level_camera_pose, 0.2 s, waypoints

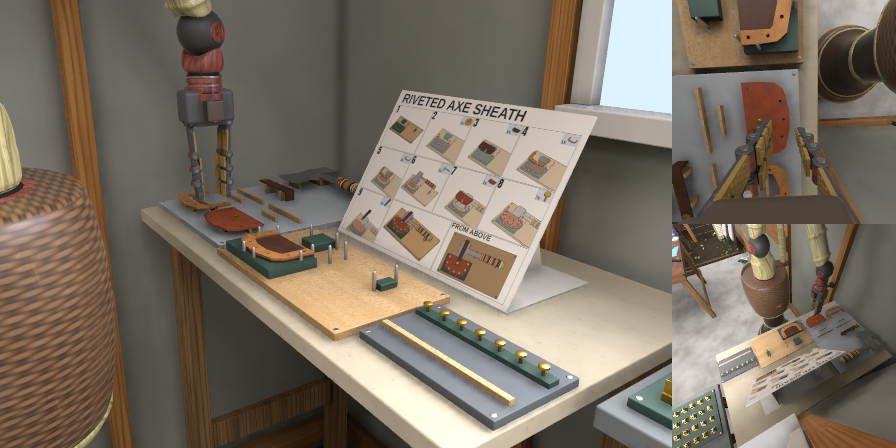R -234 289 1092, 1 100 -1, -83 0 -56, 33. Base. Camera 371, 0 32 95, 100 0 0
R441572523501600499417500444033 B500500500

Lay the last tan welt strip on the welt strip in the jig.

R435573534500600500417500444033
